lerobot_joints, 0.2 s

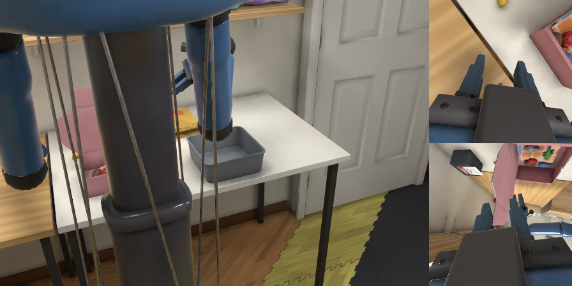R joints 28 11 112 57 -112 87, 498 -242 1060, 32 71 -62, -93 10 -36, 29. L joints 15 6 98 28 -87 -58, 540 229 905, 37 -39 -84, -72 -69 1, 48. Torso joints 746. Base. Camera -826 118 1584, 82 -31 -48, -37 -93 -3
{"right_j1.pos": 28.1, "right_j2.pos": 10.9, "right_j3.pos": 111.5, "right_j4.pos": 57.4, "right_j5.pos": -112.0, "right_j6.pos": 87.0, "right_grip.pos": 31, "left_j1.pos": 15.0, "left_j2.pos": 5.9, "left_j3.pos": 97.9, "left_j4.pos": 28.4, "left_j5.pos": -87.5, "left_j6.pos": -58.4, "left_grip.pos": 51, "t1.pos": 745.6, "forward.pos": 0.0, "left.pos": 0.0, "turn_left.pos": 0.0}

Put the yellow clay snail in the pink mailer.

{"right_j1.pos": 28.2, "right_j2.pos": 11.1, "right_j3.pos": 110.5, "right_j4.pos": 60.2, "right_j5.pos": -111.3, "right_j6.pos": 94.1, "right_grip.pos": 31, "left_j1.pos": 13.9, "left_j2.pos": 13.9, "left_j3.pos": 84.5, "left_j4.pos": 31.7, "left_j5.pos": -84.7, "left_j6.pos": -66.4, "left_grip.pos": 51, "t1.pos": 745.6, "forward.pos": 0.1, "left.pos": -0.1, "turn_left.pos": 0.0}
